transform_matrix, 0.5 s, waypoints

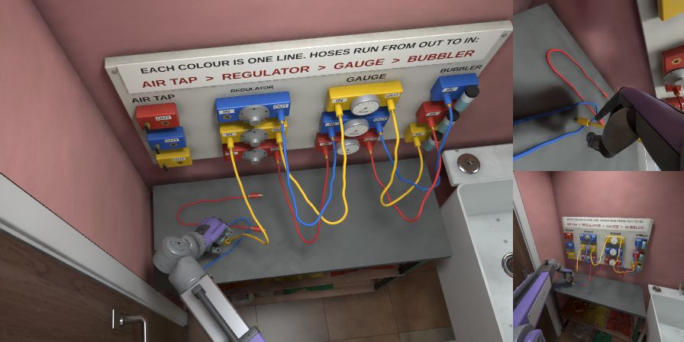R 652 150 73, -24 -37 -90, 89 -45 -6, 10, tips 15 28 122, 15 68 123, 7 37 87, -9 31 78, -18 32 70. Base. Camera 327 128 1277, 38 -9 -92, -24 -97 0
matrix: 0.378 0.893 -0.244 0.652 0.814 -0.447 -0.372 0.150 -0.441 -0.058 -0.896 0.073; gripper: 0.010; thumb: 0.015 0.028 0.122; index: 0.015 0.068 0.123; middle: 0.007 0.037 0.087; ring: -0.009 0.031 0.078; little: -0.018 0.032 0.070
base: 0.000 0.000 0.000

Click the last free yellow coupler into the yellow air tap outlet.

matrix: 0.405 0.875 -0.264 0.661 0.789 -0.481 -0.382 0.145 -0.461 -0.053 -0.886 0.060; index: 0.015 0.069 0.123
